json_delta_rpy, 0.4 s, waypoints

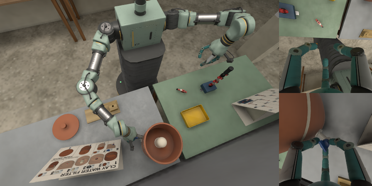R 659 -220 97, 21 31 -93, -44 -82 -37, 26, tips 0 -26 146, 16 10 147, -15 9 147. L 385 292 374, -4 -25 -97, 66 -74 16, 52, tips 0 34 147, 29 -17 147, -29 -17 146. Base. Camera 721 -236 1008, -36 14 -92, 30 95 3

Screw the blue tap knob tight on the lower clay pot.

{"right": {"position": {"x": 0.5, "y": 0.5, "z": -0.1}, "grip": 0.05, "thumb": {"thumb_x": 0.0, "thumb_y": 9.0, "thumb_z": -2.8}, "index": {"index_x": -10.5, "index_y": -5.6, "index_z": -6.0}, "middle": {"middle_x": 13.8, "middle_y": -7.8, "middle_z": -6.7}}, "left": {"position": {"x": 0.1, "y": 0.0, "z": -0.1}, "thumb": {"thumb_x": 0.0, "thumb_y": 0.1, "thumb_z": 0.0}, "index": {"index_x": 0.1, "index_y": 0.0, "index_z": -0.1}, "middle": {"middle_x": 0.4, "middle_y": 0.5, "middle_z": -0.1}}}
